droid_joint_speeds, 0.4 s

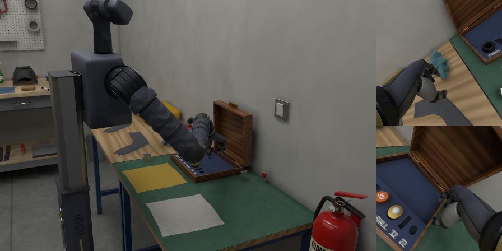R joints 38 21 -59 93 17 -70 47, 556 -46 936, 0 0 -100, 98 20 0, 30, tips 15 16 124, 15 78 125, 7 44 74, -10 40 66, -21 39 60. L joints -27 57 16 124 45 -60 23, 410 400 1007, 0 0 -100, -100 0 0, 26, tips 15 -19 124, 15 -75 125, 6 -44 74, -10 -40 66, -21 -39 60. Torso joints 851. Camera -332 -1385 1607, 46 83 -31, 88 -48 1

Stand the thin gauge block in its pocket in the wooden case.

[0.23, 0.13, 0.13, -0.59, 0.51, 0.50, -0.63, 0.69, 0.000, 0.000, 0.000, 0.000, 0.000, 0.000, 0.000, 0.000, 0.000, 0.000, 0.000, 0.000, 0.000, 0.000, 0.000, 0.00, 0.00, 0.00, 0.00, 0.00, 0.00, 0.00, 0.74, 0.000, 0.000, 0.000, 0.000, 0.000, 0.000, 0.000, 0.000, 0.000, 0.000, 0.000, 0.000, 0.000, 0.000, 0.000, 0.000]
